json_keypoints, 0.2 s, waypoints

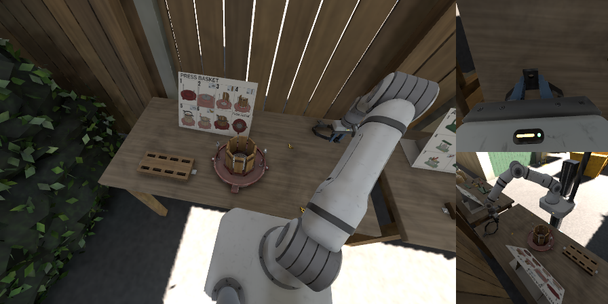R 655 -254 70, 0 0 -100, -18 98 0, 26. Base. Camera -7 166 784, 54 12 -83, 22 -98 0
{"arm": {"points": [654.0, -254.5, 189.9, 658.6, -277.1, 69.9, 650.5, -231.8, 69.9]}, "base": [0.0, 0.0, 0.000]}

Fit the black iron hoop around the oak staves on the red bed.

{"arm": {"points": [653.3, -254.7, 194.1, 656.4, -264.2, 74.1, 652.9, -244.6, 74.1]}}
